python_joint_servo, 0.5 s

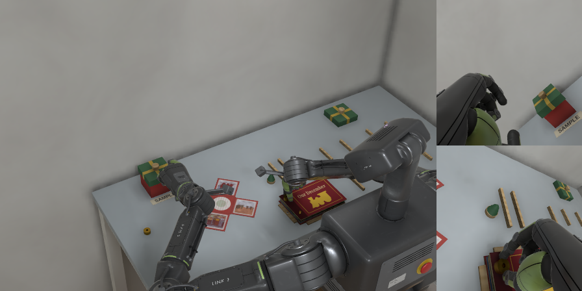R joints 60 17 -74 101 27 -114 104, 484 -65 842, -1 0 -100, 79 -61 0, 2, tips 6 35 124, 23 59 126, 6 45 70, -10 41 63, -22 40 56. L joints 51 67 -52 119 18 -51 56, 570 294 992, 58 7 -81, -81 12 -57, 24, tips 16 -20 107, 16 -74 108, 6 -43 74, -10 -40 66, -22 -40 59. Torso joints 380. Base. Camera -649 836 2250, 67 -38 -64, -50 -87 0
right.servo_j([1.056, 0.294, -1.290, 1.765, 0.469, -1.990, 1.808])
right.gripper.move(0.002)
right.move_thumb(0.006, 0.035, 0.124)
right.move_index(0.023, 0.059, 0.126)
right.move_middle(0.006, 0.045, 0.070)
right.move_ring(-0.010, 0.041, 0.063)
right.move_little(-0.022, 0.040, 0.056)
left.servo_j([0.892, 1.165, -0.915, 2.071, 0.318, -0.893, 0.982])
left.gripper.move(0.024)
left.move_thumb(0.016, -0.020, 0.107)
left.move_index(0.016, -0.074, 0.108)
left.move_middle(0.006, -0.043, 0.074)
left.move_ring(-0.010, -0.040, 0.066)
left.move_little(-0.022, -0.040, 0.059)
torso.move(0.380)
base.move(0.000, 0.000, 0.000)

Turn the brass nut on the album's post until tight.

right.servo_j([1.056, 0.291, -1.290, 1.763, 0.469, -1.990, 1.809])
right.gripper.move(0.000)
right.move_thumb(0.018, 0.036, 0.122)
right.move_index(0.017, 0.056, 0.124)
right.move_little(-0.021, 0.040, 0.056)
left.servo_j([0.891, 1.166, -0.915, 2.070, 0.318, -0.891, 0.982])
left.move_thumb(0.016, -0.019, 0.107)
left.move_little(-0.021, -0.040, 0.059)
